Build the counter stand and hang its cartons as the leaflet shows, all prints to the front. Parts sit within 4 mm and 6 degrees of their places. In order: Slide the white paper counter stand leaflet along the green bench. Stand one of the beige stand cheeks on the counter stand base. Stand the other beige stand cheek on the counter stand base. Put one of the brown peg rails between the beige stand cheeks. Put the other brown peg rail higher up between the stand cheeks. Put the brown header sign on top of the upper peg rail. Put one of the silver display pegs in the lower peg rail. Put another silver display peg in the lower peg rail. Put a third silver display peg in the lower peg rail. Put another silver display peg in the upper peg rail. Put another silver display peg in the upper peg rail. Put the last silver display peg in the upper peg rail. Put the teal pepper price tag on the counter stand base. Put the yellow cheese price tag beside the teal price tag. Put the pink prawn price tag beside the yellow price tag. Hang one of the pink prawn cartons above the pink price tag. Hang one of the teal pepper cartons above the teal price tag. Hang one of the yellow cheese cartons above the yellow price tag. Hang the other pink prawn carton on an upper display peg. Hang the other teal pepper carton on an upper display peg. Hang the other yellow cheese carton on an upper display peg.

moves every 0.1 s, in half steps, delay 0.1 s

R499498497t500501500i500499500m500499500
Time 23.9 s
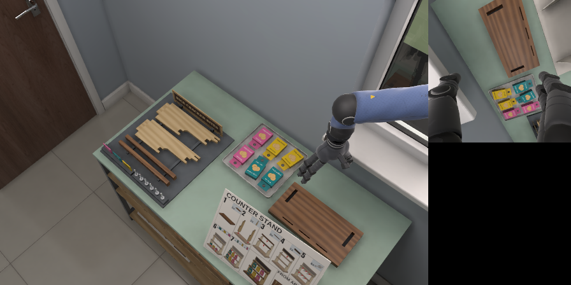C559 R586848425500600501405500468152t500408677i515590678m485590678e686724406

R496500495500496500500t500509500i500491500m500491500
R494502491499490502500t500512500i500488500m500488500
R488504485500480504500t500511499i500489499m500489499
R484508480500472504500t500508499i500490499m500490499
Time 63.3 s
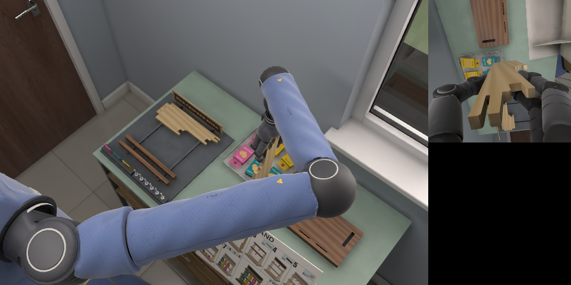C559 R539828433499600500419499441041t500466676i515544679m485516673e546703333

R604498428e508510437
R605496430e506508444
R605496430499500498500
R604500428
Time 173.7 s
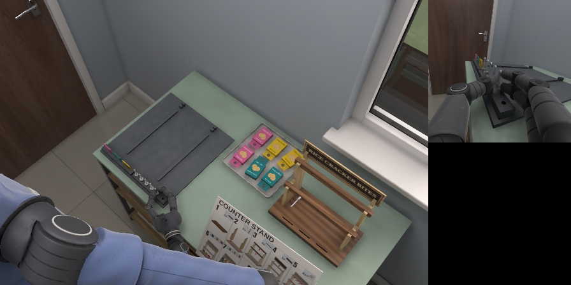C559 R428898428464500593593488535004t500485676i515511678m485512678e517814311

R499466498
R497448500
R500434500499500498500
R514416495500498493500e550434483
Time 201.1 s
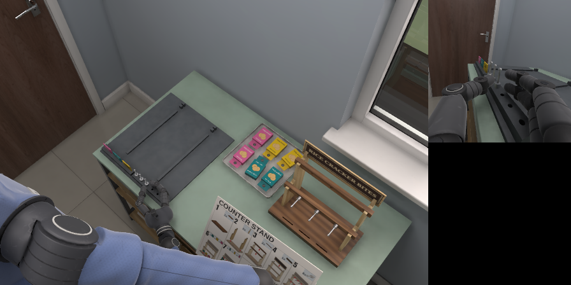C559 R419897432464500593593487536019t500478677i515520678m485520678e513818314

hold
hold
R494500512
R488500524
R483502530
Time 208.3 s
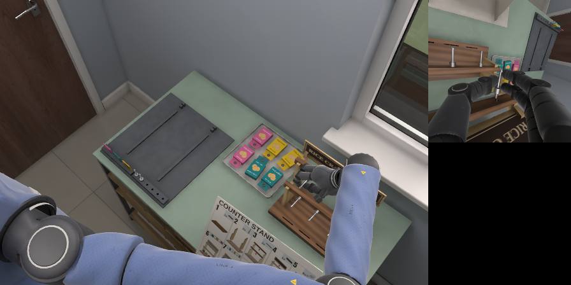C559 R565837404462585537432447551004t500487677i515513678m485514678e546720282

hold
R498496501
R498496504502500499500
R500494507
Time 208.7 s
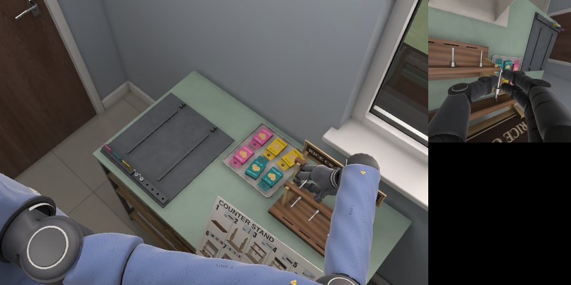C559 R565837404463585537432448551004t500487677i515513678m485514678e546720282

R500494507502500499500
R503496508
R503496508
R504496509
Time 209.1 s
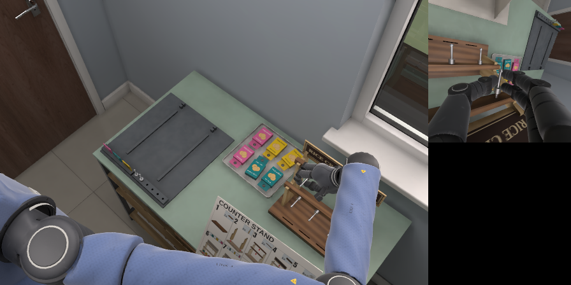C559 R566836406463585538432447551004t500487677i515513678m485514678e546720283

R505496506
R505498506
R505496506
R505496506
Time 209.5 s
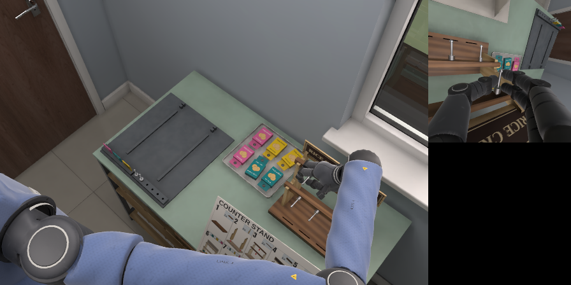C559 R567836407463585538432447551004t500487677i515513678m485514678e547720285

hold
hold
hold
hold
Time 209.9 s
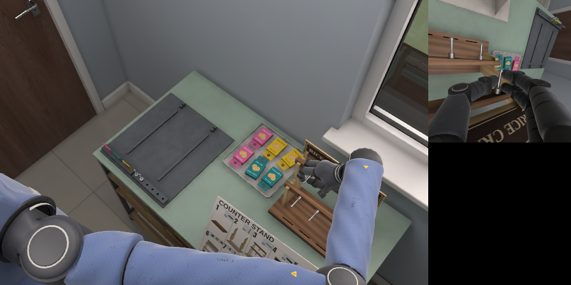C559 R568836408463585538432447551004t500487677i515513678m485514678e547720286

hold
R496496501
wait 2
R496496498
hold
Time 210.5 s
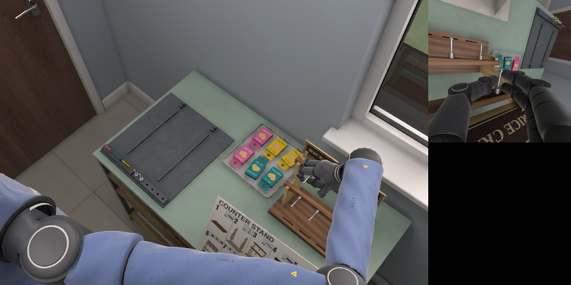C559 R568836408463585538432447551004t500487677i515513678m485514678e547720286

Rt500505498i500496499m500495498
Rt500502499i500499499m500498499
Rt500499500i500501500m500501500
Rt500498500i500502500m500502500
Rt500497500i500503500m500503500
R497496500t500496500i500505500m500504500
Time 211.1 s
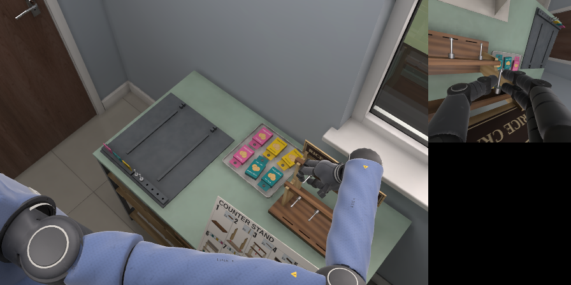C559 R568836408463585538432447551007t500485677i515514678m485515678e547720286

Rt500494500i500505500m500505500
Rm500503500
Ri500502500
hold
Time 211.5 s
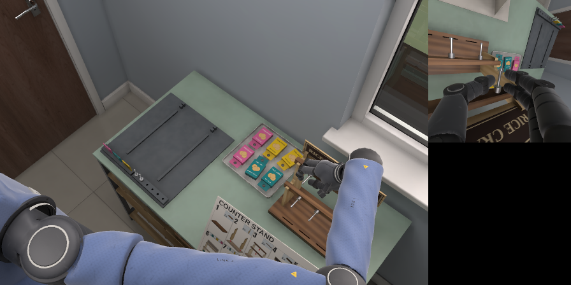C559 R568836408463585538432447551018t500479677i515519678m485520678e547720286

hold
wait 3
R499480488
R501462474
R493446450
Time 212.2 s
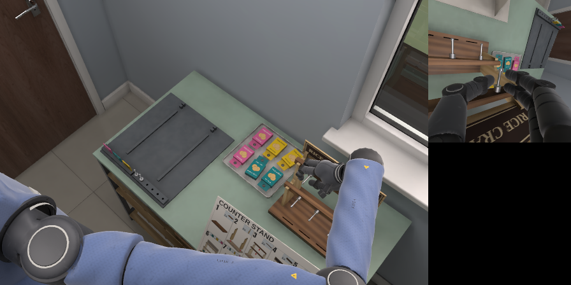C559 R569834407463585538432448551019t500478677i515520678m485520678e547720285

R475444439500502503500
R441464461501512512500
R409490498500522520500
R393506520501526524500e492512466
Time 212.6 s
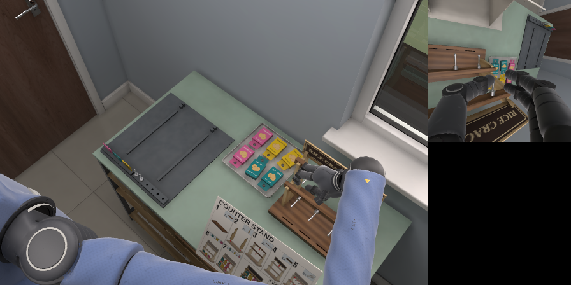C559 R561826398462583541437444554019t500478677i515520678m485520678e543720271

R389506525502526526500
R388504523503526528500
R385506520504526529500
R387504519506526528500
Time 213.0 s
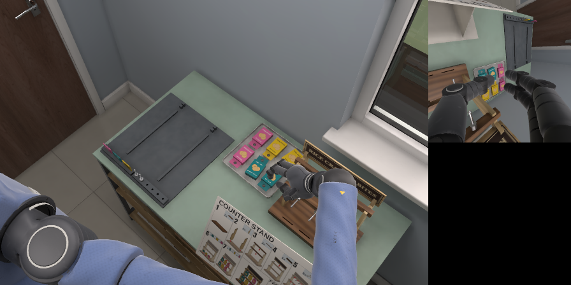C559 R538827404456575549460434564020t500478677i515520678m485520678e541723264

R387504519503526528500
R387504522503526528500
R388504523505526526500
R388506523506528528500
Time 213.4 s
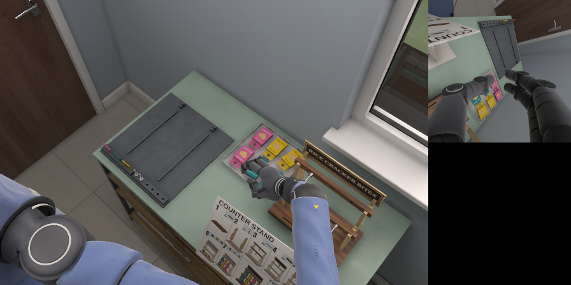C559 R516828409453566559485428568020t500478677i515520678m485520678e539726258

R387508522504528529500
R388514521503526530500e507510512
R388520521503524530500
R392526523504524529500
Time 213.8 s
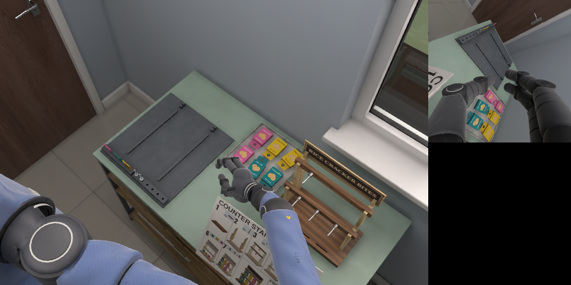C559 R493831415453555569513427567020t500478677i515520678m485520678e539729259

R393536520504522532500
R396544517503522535500
R399550518503520535500e516554572
R400558517503518535500e515566584
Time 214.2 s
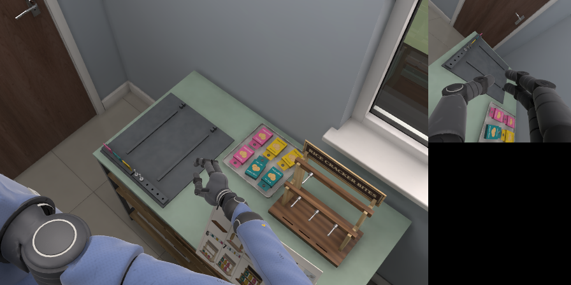C559 R472839420454543578540432561020t500478677i515520678m485520678e542735269

R404562519503516535500e508582591
R408570516503516535500e501594589
R412572515503516535500e492606586
R414576514503514535500e481616581
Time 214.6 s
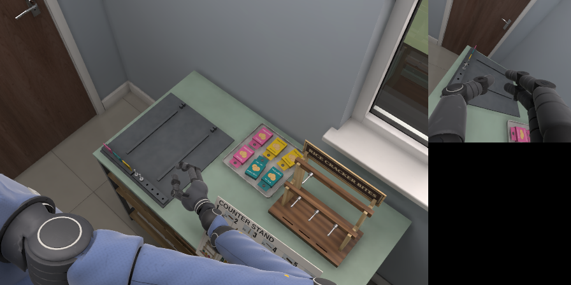C559 R453852424454530583562444555020t500478677i515520678m485520678e545751287

R414578514503514535500e469626575
R414578514503514535500e457632567
R414578514503514535500e447636559
R414578514503514535500e437636552
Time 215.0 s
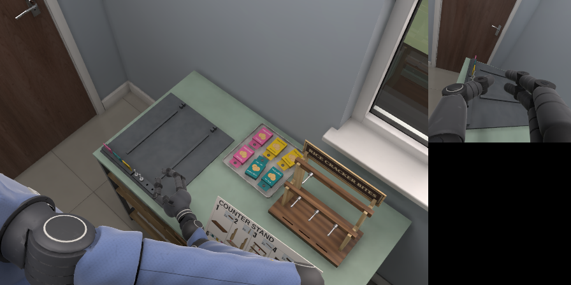C559 R437868428455516588579460547020t500478677i515520678m485520678e539776304

R415576516503514535500e426636545
R418576516502512533500e420628537
R424574519501512529500e417618529
R441570521501510522500e425596526
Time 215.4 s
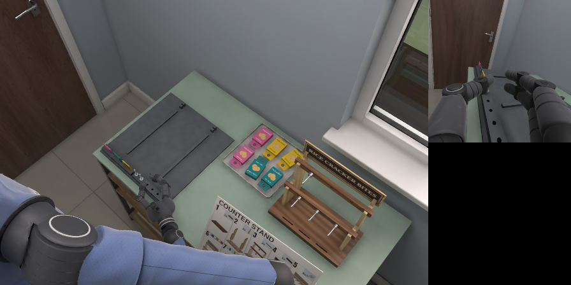C559 R421884432460504592590480540020t500478677i515520678m485520678e525803314

R458564524501506512500e438572524
R475552523501504504500e457548519
R484538519
R490520510
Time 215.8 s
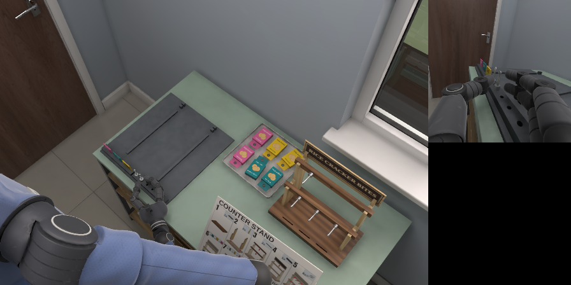C559 R414896437463500593592487536020t500478677i515520678m485520678e512819320

hold
hold
hold
hold
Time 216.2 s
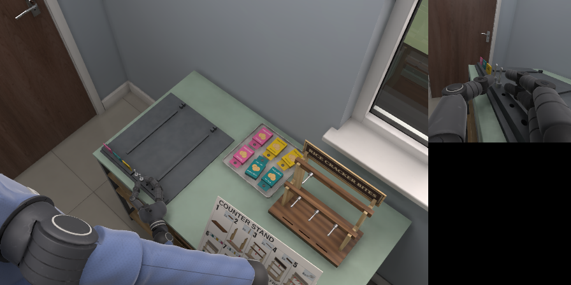C559 R413898438464500593592487536020t500478677i515520678m485520678e510821321

hold
R500500500
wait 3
R493498510
R488498524498500501500
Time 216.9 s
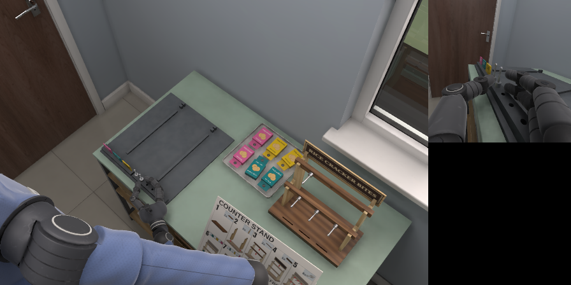C559 R413898438464500593592487536020t500478677i515520678m485520678e510821321

R485500531
R489500528
R492500516
R495498504
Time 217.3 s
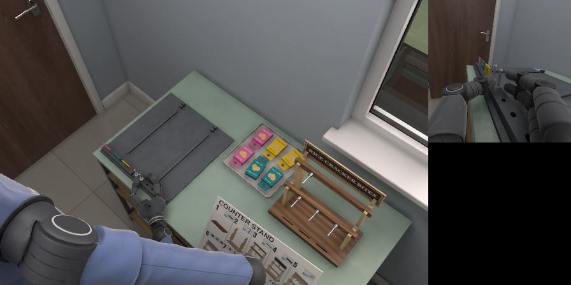C559 R411898444464500593593488536020t500478677i515520678m485520678e508822324

hold
hold
R497498500t500505500i500496500m500496500
Rt500506500
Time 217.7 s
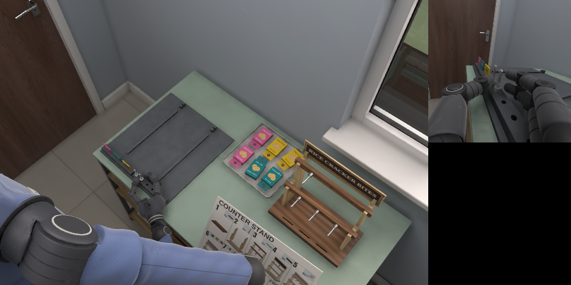C559 R411898444464501593593488536020t500478677i515520678m485520678e508822324

Rt500506500i500496500m500496500
Rt500506500i500496500m500495500
Rt500506500i500496500
Rt500503500i500495500m500495500
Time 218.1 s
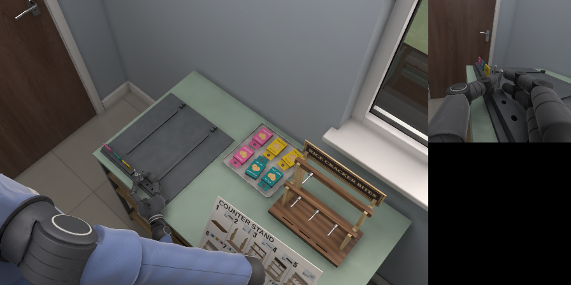C559 R411898444464501593593488536008t500485677i515516678m485516678e508822324

Rt500502498i500499499m500498499
Rt500505497i500497498m500496498
Rt500509496i500496498m500495497
Rm500494498
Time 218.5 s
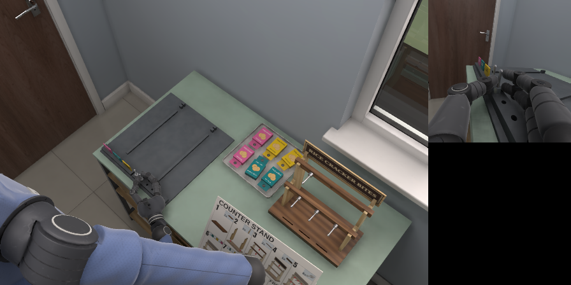C559 R411898444464501593593488536006t500486677i515514678m485514678e508822324

hold
Ri500495498m500494498
hold
hold
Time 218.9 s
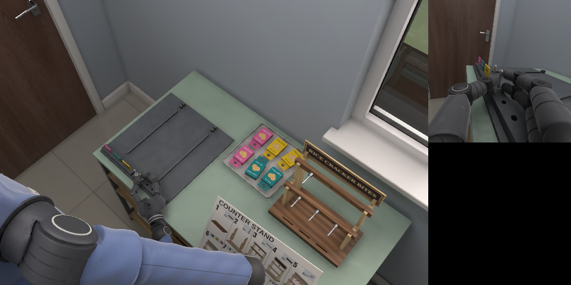C559 R411898444464501593593488536004t500487676i515514678m485515678e508822324

R497482500e508490504
R497464500e517482502
R500446500e526474498
R503432498e534464492
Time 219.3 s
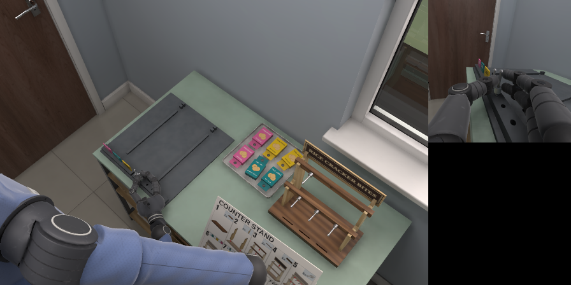C559 R411895444464501593593488536004t500487676i515514677m485515678e510821325

R521416492501498492500e555438487
R545410487500494483500e575410477
R569416479498490474500e587386466
R584426472499488468500e587374456
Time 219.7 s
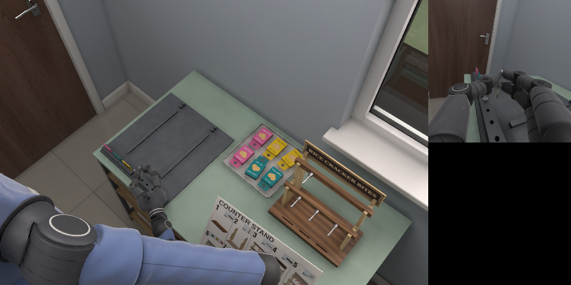C559 R415879443463503593591483537004t500487676i515514677m485515678e520809322

R589432469499486466500e579368449
R589434469498486467500e570366440
R589434472498486467500e560366433
R590434473498486467500e550370426
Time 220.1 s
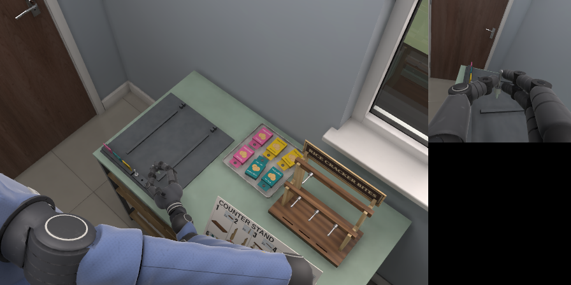C559 R434865436458514589582463545004t500487676i515514677m485515678e537782311

R590434471497486465500e538372420
R590434471497486465500e523386401
R589434472497486465500e509402388
R590434471497486465500
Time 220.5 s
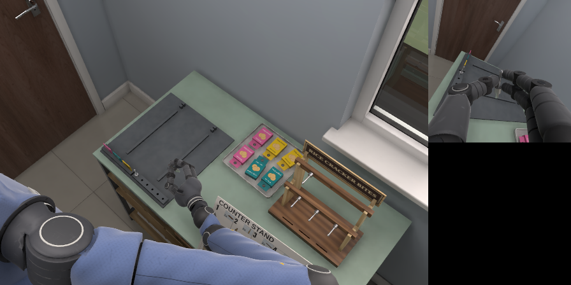C559 R452852430455527585566446552004t500487676i515514677m485515678e544757294

R590434471497486465500
R590436471498486467500
R593438471498484467500
R596442471497484465500
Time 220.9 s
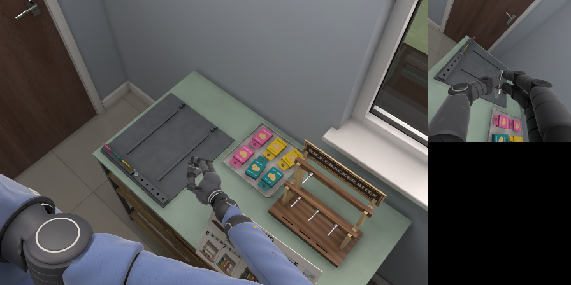C559 R471839423456540580546433558004t500487676i515514677m485515678e543740272

R597446470497484465500
R599452469497482465500
R602460469496480468500
R603466468496480468500
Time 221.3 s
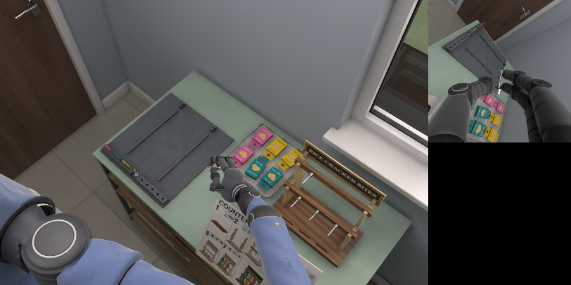C559 R492828416458552575521426564004t500487676i515514677m485515678e538731256

R606474469496480468500
R608482467495478469500t500507497i500496499m500493497
R608488467494476472500
R607494466494476472500
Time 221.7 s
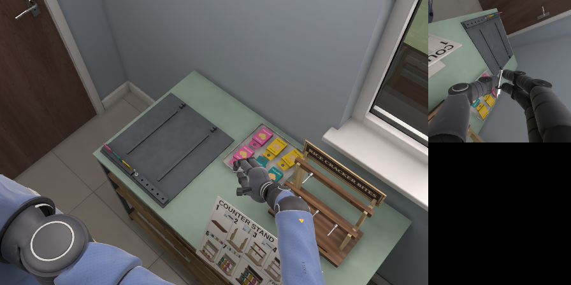C559 R514823408461563567495426567004t500487676i515514677m485514678e535728249

R608498467494476472500
R608500467494474472500
R607502466494474475500
R607504466494474475500
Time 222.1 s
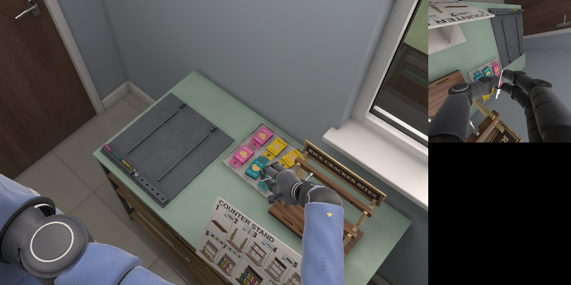C559 R536823400463572558469431566004t500487676i515514678m485514678e536726250

R608508467494474475500
R606510469492472476500e521486552
R602514469492472476500e524482557
R606518471492472476500
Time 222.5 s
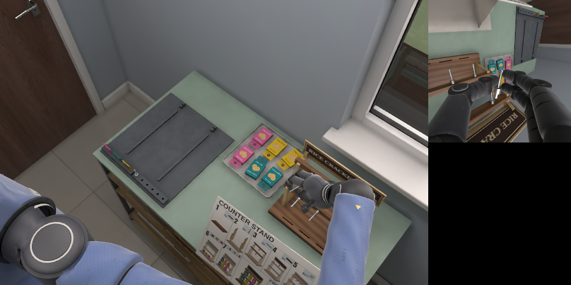C559 R558826393465580549447440560004t500487676i515514678m485514678e538726257

R587528483494478482500
R558538497494486489500
R535540504497494492500
R519532509
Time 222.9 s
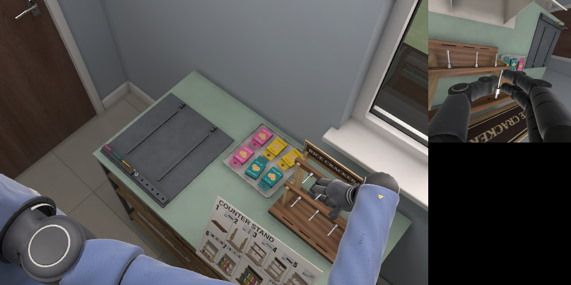C559 R576832389467585540431449552004t500487676i515514678m485514678e542724268

R506516505
hold
R497498500
hold
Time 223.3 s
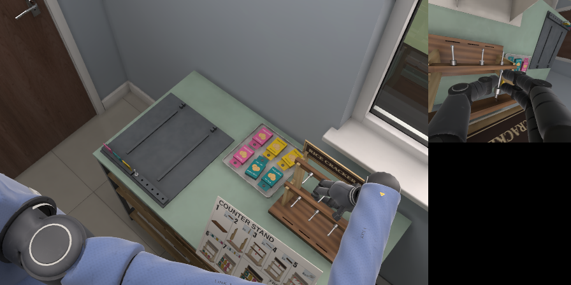C559 R579837390469586540430451552004t500487676i515514678m485514678e544725271

hold
R501494502496496501500
R502492503495492504500
R504492509497492502500
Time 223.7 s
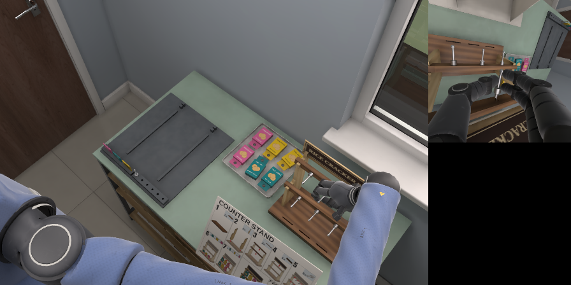C559 R579837390468587538430451552004t500487676i515514678m485514678e544725273

R503496508
R505494506
R504494505498500501500
R503496508
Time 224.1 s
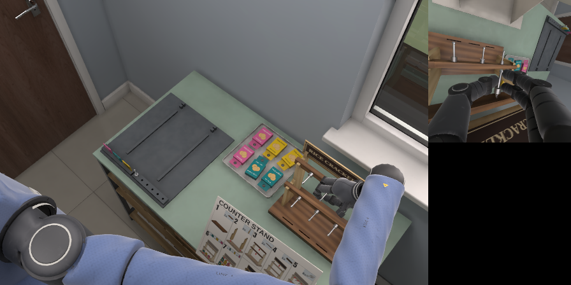C559 R581837392466587536428451550004t500487676i515514678m485514678e545724277

R504498509
R506498508
R505496506t500506498i500494498
R501496504
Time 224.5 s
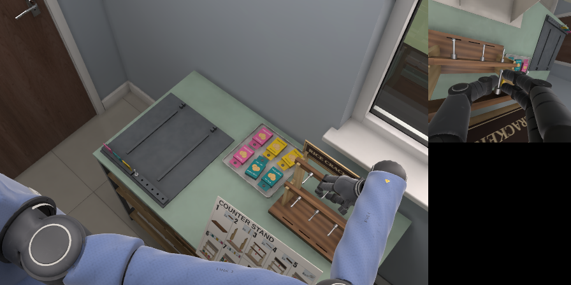C559 R582837393465587535429451550004t500487676i515514678m485514678e546724281

R498496501
hold
hold
Rt500505498i500497499m500495499
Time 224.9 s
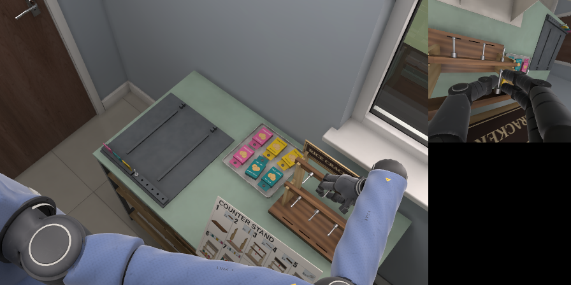C559 R583836394465587535429451550004t500487677i515513678m485514678e546724281

Rt500502499i500499499m500498499
Rt500499500i500501500m500501500
Rt500498500i500502500m500502500
Rt500497500i500503500m500503500
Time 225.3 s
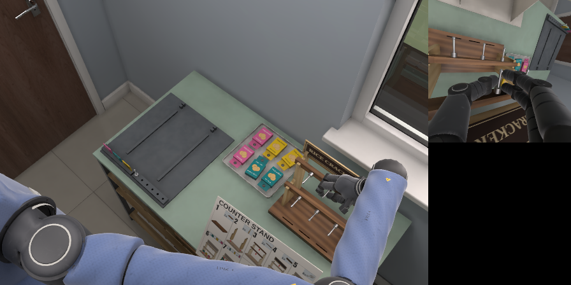C559 R583836394465587535429451550006t500486677i515515678m485515678e546724281

Rt500496500i500504500m500504500
Rt500493500i500504500m500505500
Ri500503500m500502500
Rm500501500
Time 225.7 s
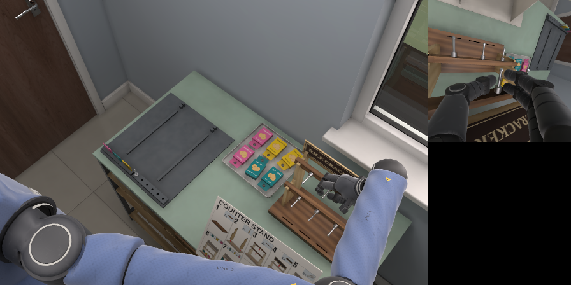C559 R583837394465587535429451550015t500481677i515518678m485519678e546724281

Rt500499500
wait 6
R494494499
hold
hold
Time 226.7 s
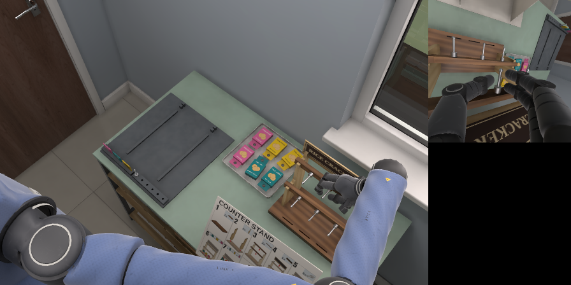C559 R583836394465587535429451550020t500478677i515520678m485520678e546724281

hold
R502482489t500501500
R503464473
R493446450
R474440442501502502500
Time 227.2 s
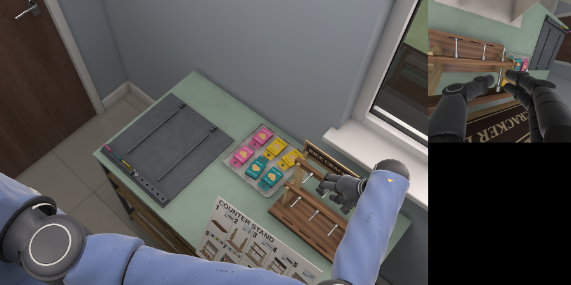C559 R583833392465587536429451550019t500478677i515520678m485520678e546723279

R441460467502512509500e485496439
R410488502501520519500
R393504527502522523500
R392508532503522525500
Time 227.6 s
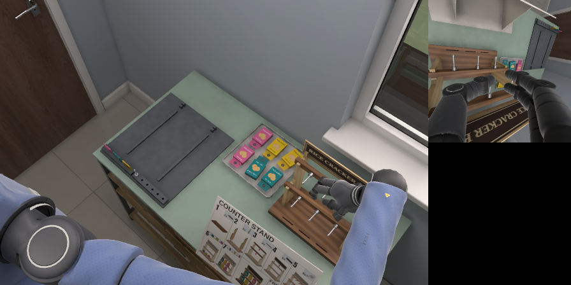C559 R573825385464584539436447555019t500479677i515520678m485520678e542722265

R392506532503524525500
R391504531503524525500
R390502529503524525500
R390502529503524525500
